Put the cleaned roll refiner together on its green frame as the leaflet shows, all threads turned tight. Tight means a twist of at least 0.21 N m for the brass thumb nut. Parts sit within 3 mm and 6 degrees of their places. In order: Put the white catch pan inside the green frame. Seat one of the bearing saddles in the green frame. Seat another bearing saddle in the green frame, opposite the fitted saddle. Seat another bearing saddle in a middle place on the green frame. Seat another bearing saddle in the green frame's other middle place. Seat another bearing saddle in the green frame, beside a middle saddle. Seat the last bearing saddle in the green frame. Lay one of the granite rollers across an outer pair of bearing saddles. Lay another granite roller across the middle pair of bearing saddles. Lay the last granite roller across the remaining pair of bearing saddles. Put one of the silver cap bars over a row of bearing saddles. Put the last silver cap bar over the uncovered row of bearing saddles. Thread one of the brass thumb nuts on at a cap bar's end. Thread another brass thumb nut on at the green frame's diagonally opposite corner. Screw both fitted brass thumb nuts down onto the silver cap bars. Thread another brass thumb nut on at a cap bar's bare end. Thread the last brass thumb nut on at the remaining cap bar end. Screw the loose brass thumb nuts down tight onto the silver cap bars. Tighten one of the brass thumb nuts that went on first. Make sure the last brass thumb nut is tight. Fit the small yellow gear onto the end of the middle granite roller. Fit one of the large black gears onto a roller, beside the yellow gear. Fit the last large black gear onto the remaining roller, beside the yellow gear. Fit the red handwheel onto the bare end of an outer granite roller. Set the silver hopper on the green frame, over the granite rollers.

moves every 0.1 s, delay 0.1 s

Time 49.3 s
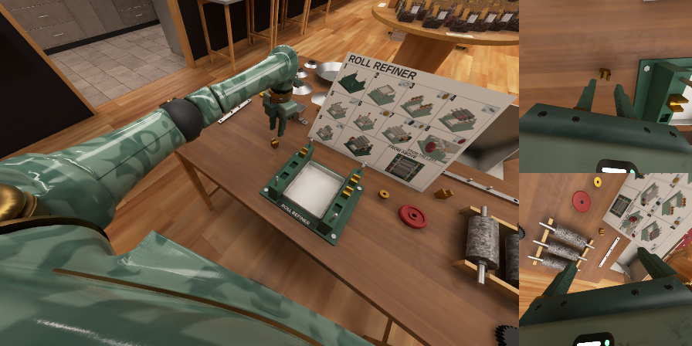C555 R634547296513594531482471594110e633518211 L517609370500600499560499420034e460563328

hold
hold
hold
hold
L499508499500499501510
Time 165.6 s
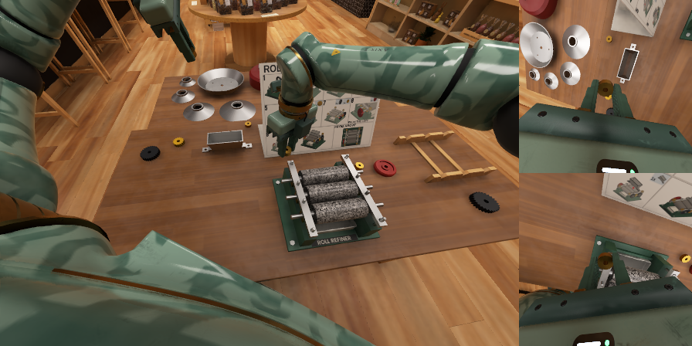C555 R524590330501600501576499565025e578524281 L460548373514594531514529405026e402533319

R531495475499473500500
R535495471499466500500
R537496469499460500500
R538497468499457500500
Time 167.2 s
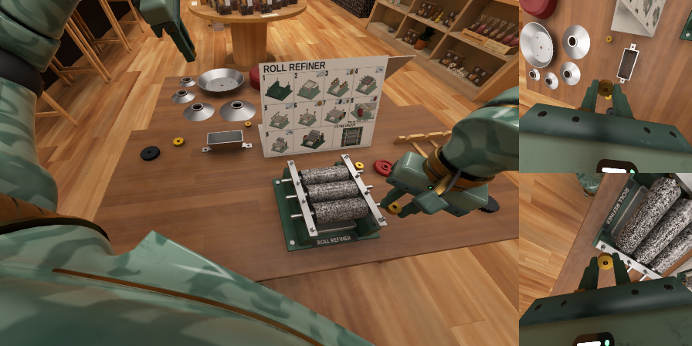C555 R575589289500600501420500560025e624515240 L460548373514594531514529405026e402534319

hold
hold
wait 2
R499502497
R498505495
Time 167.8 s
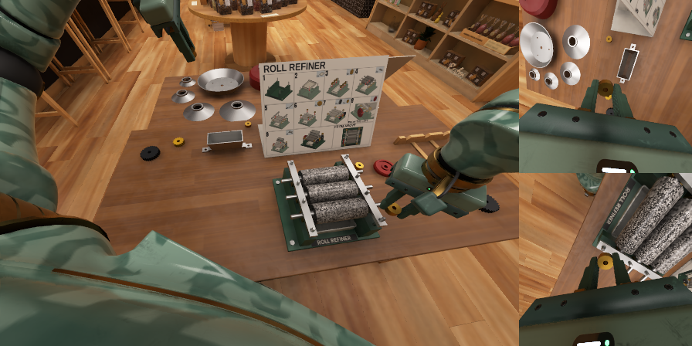C555 R575590289500600500420500560025e624515240 L460548373514594531514529405026e402533319

R498506494
R499505495
R499505497
R499505498
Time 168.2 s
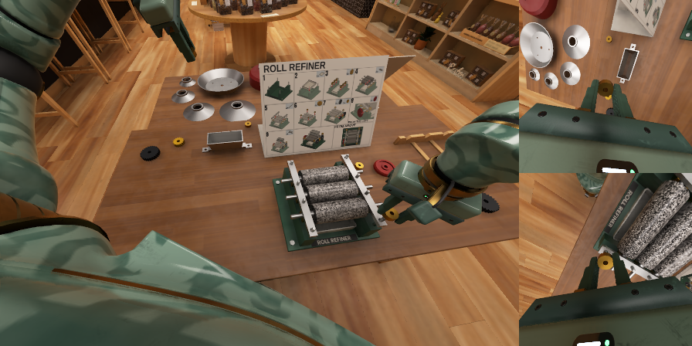C555 R574593287500600501420500560025e625516240 L460548373514594531514529405026e402534319

R500505499
R500504500
R500503500
R500503499
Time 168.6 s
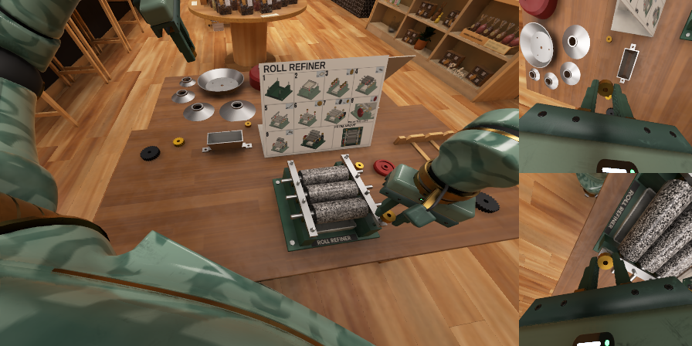C555 R574595286500600500420500560025e625518240 L460548373514594531514529405026e402534319

R500502499
hold
hold
L508505494499497500500
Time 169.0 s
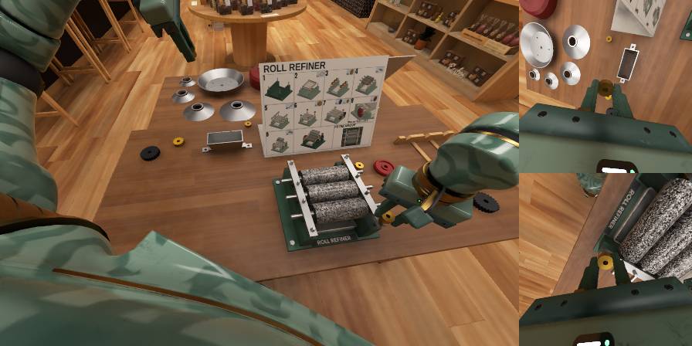C555 R574596286500600500420500560025e625518241 L460548373514594531514529405026e402534319

L518511488498492501500
L527516482497488501500
L532520478496484501500
L534522476495480501500
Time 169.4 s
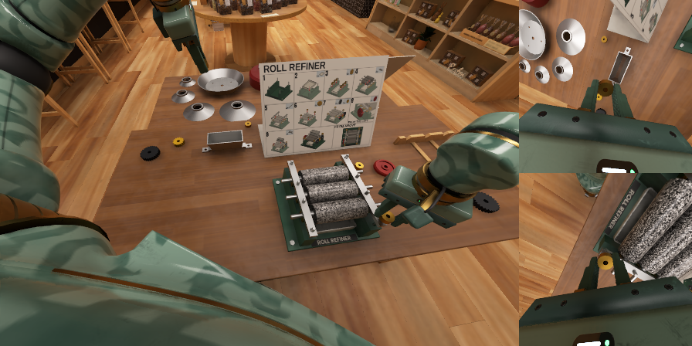C555 R574596286500600500420500560025e625518241 L469554367509595530527526407026e405533321

L536523475494477501500
L537524475493476500500
L537524475493475499500
L537523474493473498500
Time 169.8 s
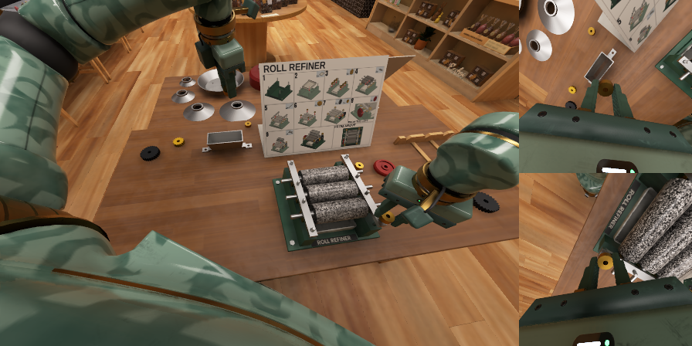C555 R574596286500600500420500560025e625518241 L485564356498598522557519420026e417529327

L538523474493473498500
L538523474493474497500e535503509
L539523474494474496500e533505507
L539523474495475496500e532504505
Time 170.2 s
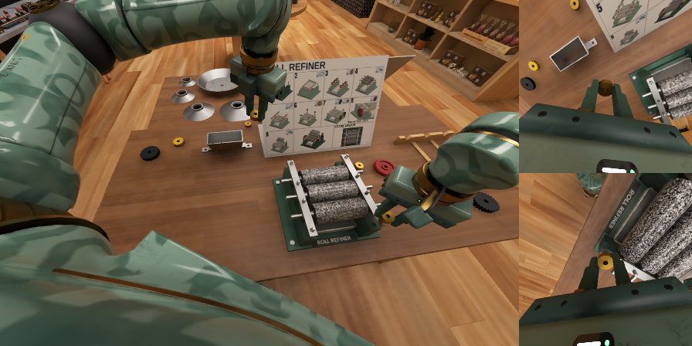C555 R574596286500600500420500560025e625518241 L502575345494599510585510448026e432527331

L539523475495477496500e533508504
L538523475496480495500e530509502
L536521478497483495500e528510501
L527516483498488496500
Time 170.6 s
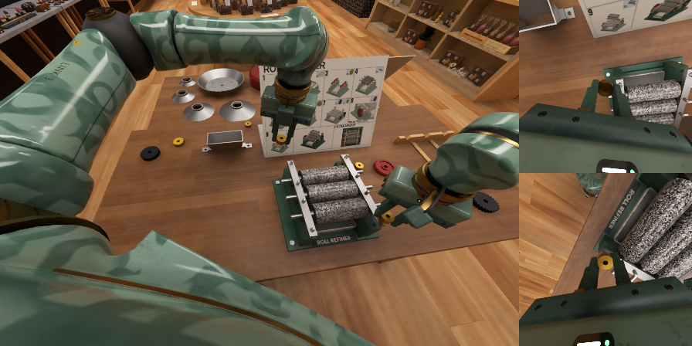C555 R574596286500600500420500560025e625518241 L519586334497600502598503479026e447530333

L517513489498493498500
L508508495499497499500
L502505498500499499500
L500502499
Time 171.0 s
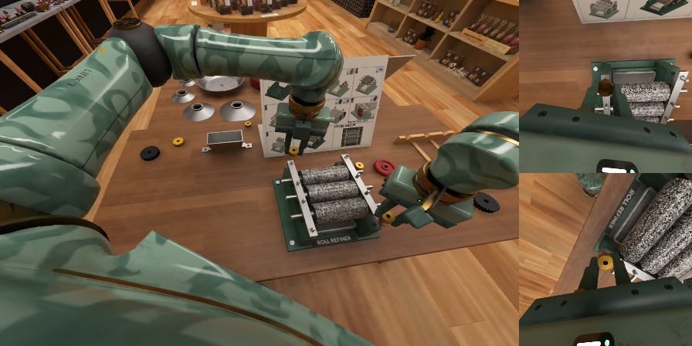C555 R574596286500600500420500560025e625518240 L526591330499600500599501488026e454533333

hold
hold
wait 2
L500502498
L500504497
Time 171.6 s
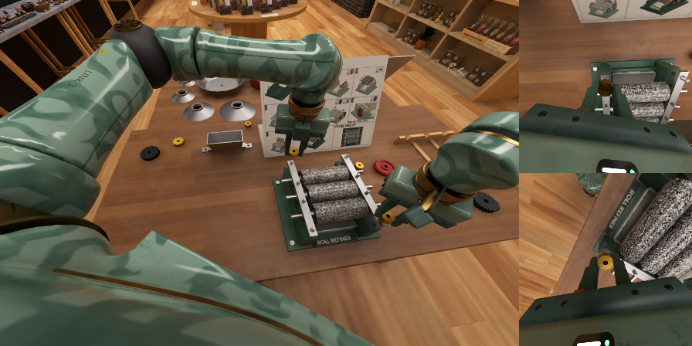C555 R574596286500600500420500560025e625518240 L526591330500600500599500488026e454533333

L500505496499500500500
L500505496
L500505497
L500504498
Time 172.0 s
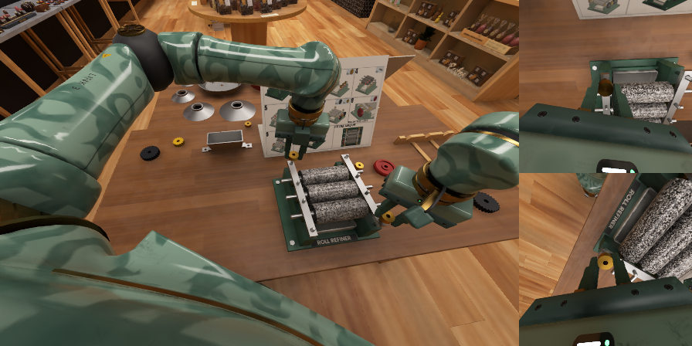C555 R574596286500600500420500560025e625518240 L526594329500600499599500488026e454535333

L500504499
L499503500
L499503500
L500504499
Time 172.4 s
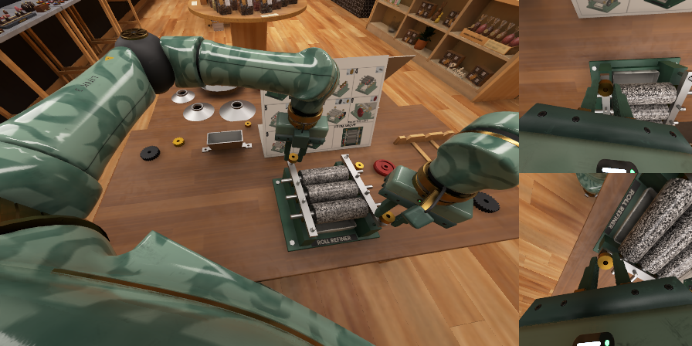C555 R574596286500600500420500560025e625518240 L526596329500600499599500488026e454536333

hold
hold
L499499500
hold
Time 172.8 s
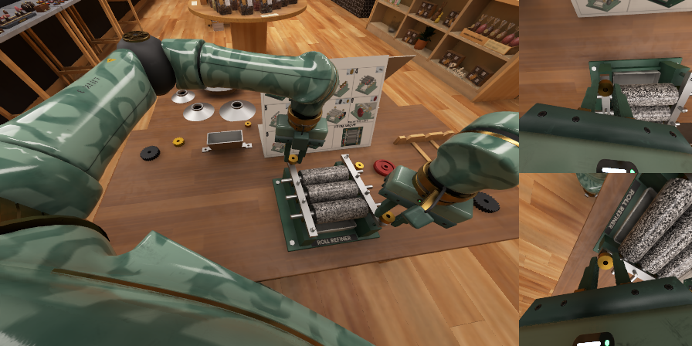C555 R574596286500600500420500560025e625518240 L526597329500600499599500488026e454537333

hold
R500501500 L500501499
R500503499 L500503499
R499504499 L500503500
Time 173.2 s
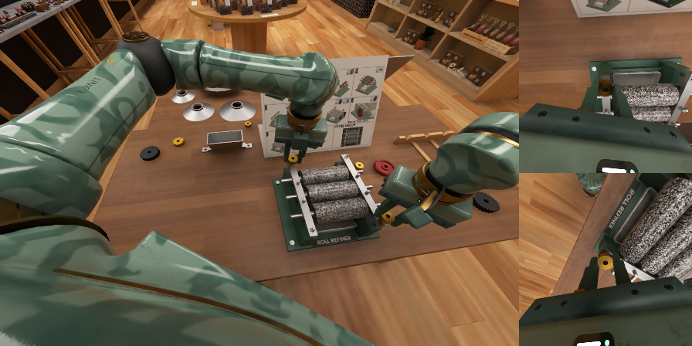C555 R574596286500600500420500560025e625518241 L526597329500600499599500488026e454537333

R499503500500503500500 L500502500500504500500
R500501500500521500500 L500501500500522500500
R500501500500541500500 L500501500500542499500
R500501500500551500500 L500501500500551499500
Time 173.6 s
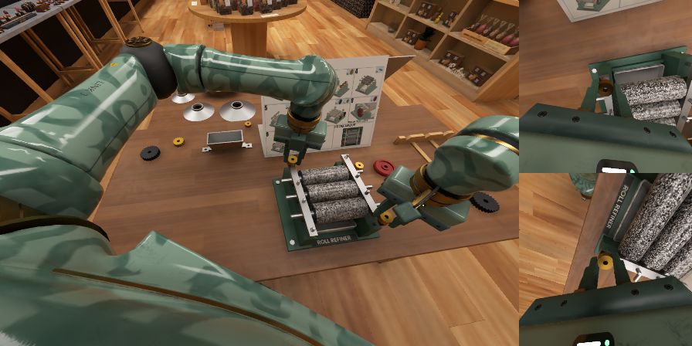C555 R574597287500600500435500576025e625519241 L526598329500600499594500466026e454539333

R500501499500553500500 L500500500500553500500e500519499
R500501499500553500500 L500500500500553499500
R500501499500553500500 L500500500500553499500
R500501499500553500500 L500500501500553499500
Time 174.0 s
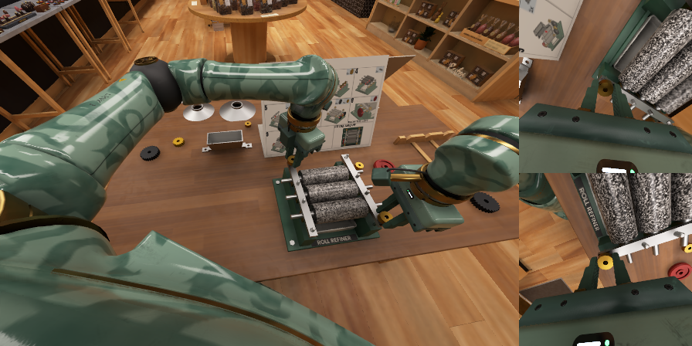C555 R574597286500600501509499600025e626523240 L526598329500600499541499409026e454546333

R500501499500552500500e501506499 L500500501500553499500e501518497
R500501499500553500500 L500500501500553499500
R500501499500553500500 L500500501500553499500
R500501499500553500500 L500500501500552499500e503518496
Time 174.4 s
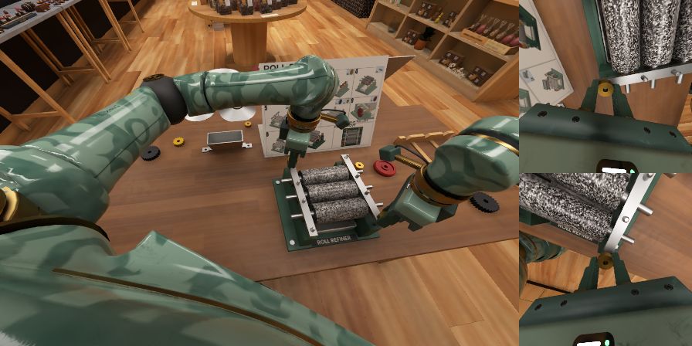C555 R574597287500600501583500556025e628528240 L526598329500600499454499411025e455554331

R500501499500553500500 L501500502500552499500
R500501499499552500500 L501500502501553499500
R499501499499552500500 L501500502501553499500e504518494
R499501499500553500500 L501500502501553499500
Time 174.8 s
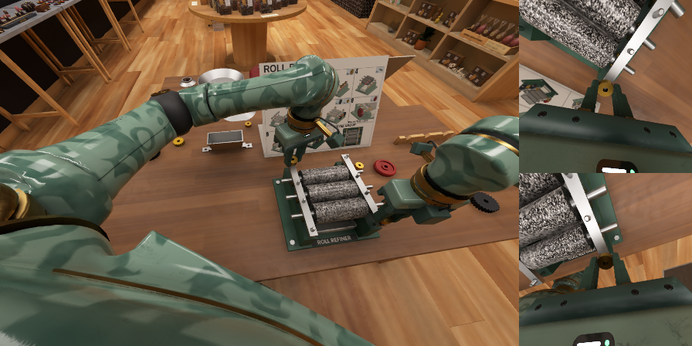C555 R574597287500600501600500490025e628531240 L526598328499600499408499462025e456559330

R499501499500553500500 L501500502501553499500e502511496
R499501499499553500500 L501500502501552499500e501504499
R499501499499553500500 L501500502500552499500e500501500
R499501499499552500500 L502500502500553499500e500502499
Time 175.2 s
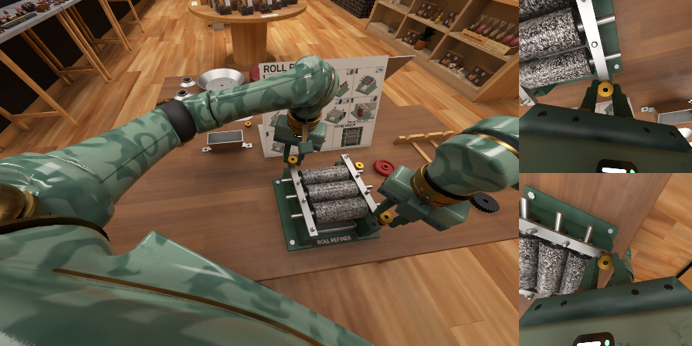C555 R574597287500600501562501422025e629535239 L526598328499600499408499539025e457563329

R499501499499552500500 L502500502501553498500e500503498
R499501499499553500500 L502500502501553498500e499502499
R498501499499553501500 L502500502500553499500e500502500
R498501499500553501500 L502500502500553499500e501503499
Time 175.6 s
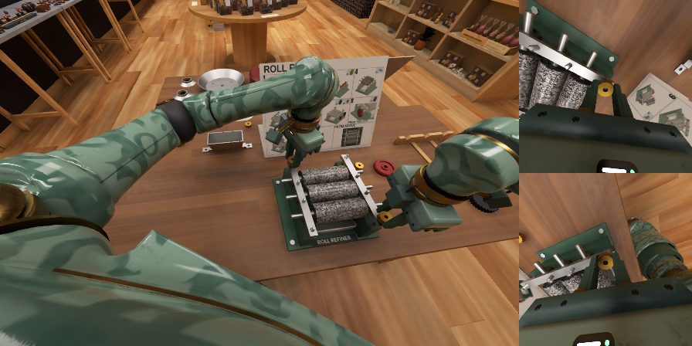C555 R575597287501600501488501401025e629540239 L526599329499600499464501593025e457563329

R499501499500552501500 L502500502500553498500e500504499
R499501500499552501500 L502500502500552498500
R499501500499549501500 L502499502500552499500
R499501500500531501500 L502499501500553499500
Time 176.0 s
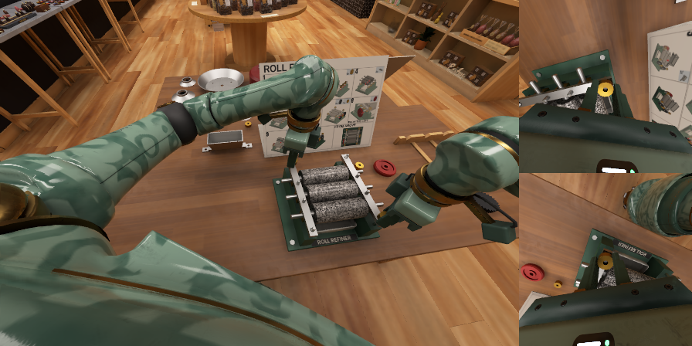C555 R574597287501600501417501445025e629546239 L526598329499600499551502586025e458566328

L502499501500549499500
L502499501500531499500
hold
hold
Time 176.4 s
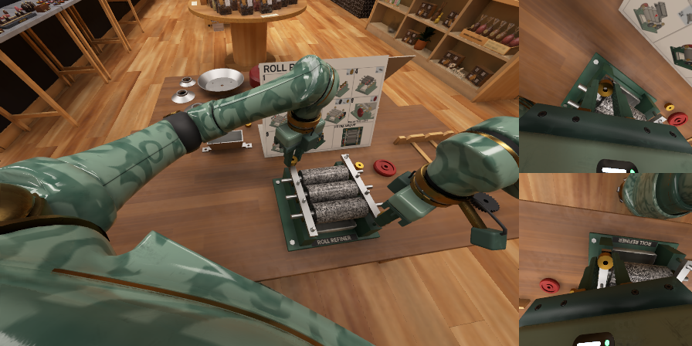C555 R574597287500600501412501453025e629547239 L526599329499600499584502554025e459569326

L502499501500500499500
R499501500500497500510 L502499501500496499510e501504497
R499501500500478500500 L502499501500477499500e499499500
R499501500500457501500 L502500501500456499500
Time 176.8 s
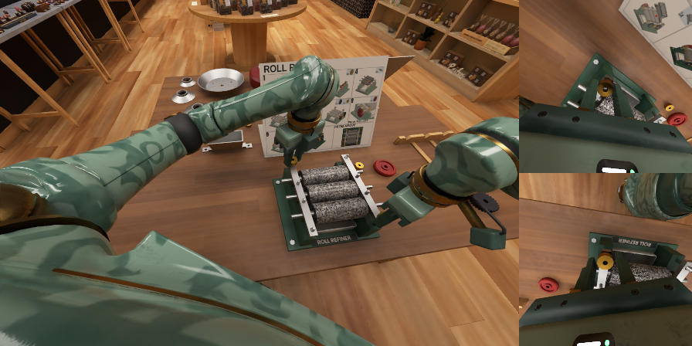C555 R574598287501600501415501447035e628547239 L526599329499600499581501559036e459570326

R500500499500448501500 L500500500500447499500
R500499499500446500500 L499499499500446500500
R500499500500446500500 L499499499500446500500e495485506
R500499500500446500500 L499500500500445500500
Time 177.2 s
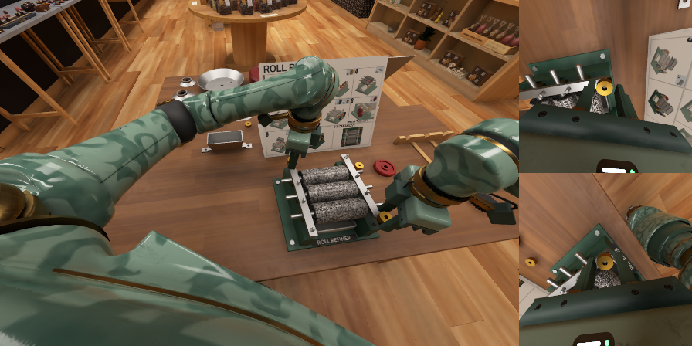C555 R574598286500600500477500403035e629543239 L526599329499600499515501599035e457564329

R499499499500446500500e500486501 L500500499499445500500
R499499499500446500500 L500499499500446500500
R500500500500447500500 L499499499500446500500
R500500500500447500500 L499499500500446500500
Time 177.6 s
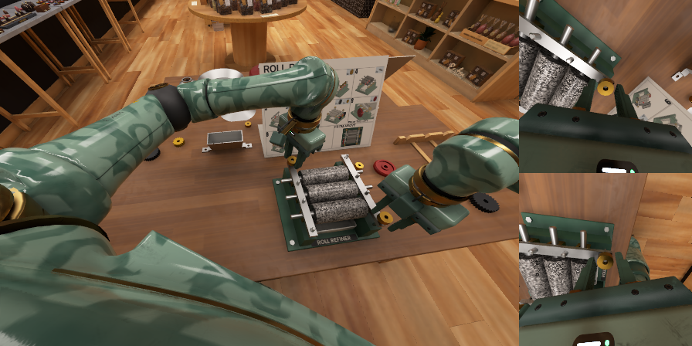C555 R574598286500600500556500417035e629537239 L526599329499600499437500577035e456557331

R500499500500446500500 L500500500500446500500e498487503
R500499499500446501500 L500500499500445500500
R500499499500446501500 L499499499500445500500
R500499499501446500500 L499499500500446500500
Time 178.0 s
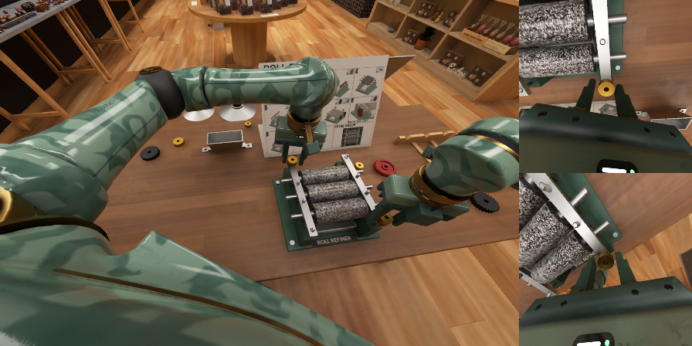C555 R574598286500600500599500484035e628533240 L526599329500600499400500505035e454550332

R499500500501447500500e498487501 L499500500500446500500
R500500500500447500500 L500500499500446500500
R500499500500446500500 L500499499499446500500
R500499500500446500500 L500499499499446500500
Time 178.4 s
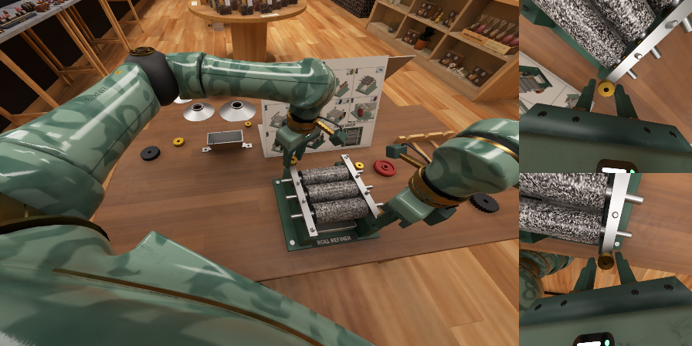C555 R574598286500600501579499561035e628528240 L526599329500600499429500430035e454542333

R500499499500446500500 L499499500500445501500e501487500
R500500499500446500500 L499499499500445501500
R500500499500446500500 L500500499500446500500
R499499500500447500500 L500500499500446500500
